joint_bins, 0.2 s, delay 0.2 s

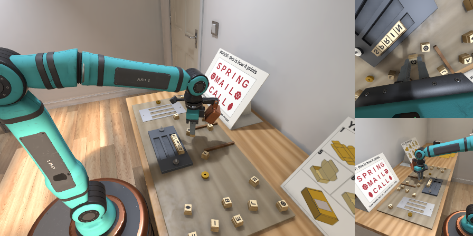R joints -16 -9 116 0 73 29, 535 132 892, 0 0 -100, 23 97 0, 19. Camera 424 -503 1419, 6 81 -58, 100 -9 -2

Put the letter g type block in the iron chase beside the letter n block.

120 120 137 128 128 209 30
